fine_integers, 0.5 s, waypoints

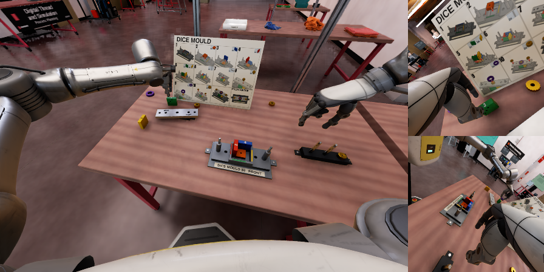R 406 -399 152, 0 0 -100, 30 95 0, 37, tips 13 14 134, 16 87 135, 7 47 80, -11 43 71. L 765 102 81, 0 0 -100, -99 16 0, 13, tips 15 -30 134, 17 -72 135, 7 -47 81, -11 -44 71. Base. Camera 132 -10 466, 64 -7 -77, -10 -99 0
40648,-39911,15165,-4737,-31022,-56,3696,1256,1372,13375,1633,8712,13522,666,4663,8018,-1067,4324,7148,76506,10201,8137,20383,-23897,-25,1347,1518,-2982,13375,1655,-7163,13542,703,-4735,8075,-1065,-4382,7117,0,0,0

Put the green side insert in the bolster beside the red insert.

40648,-39911,15164,-4737,-31022,-57,3715,1243,1395,13374,1635,8691,13524,669,4665,7952,-1067,4323,7115,76446,10227,4441,20487,-23807,-47,1328,1549,-2970,13376,1639,-7162,13544,693,-4688,8046,-1062,-4389,7054,-2,5,3
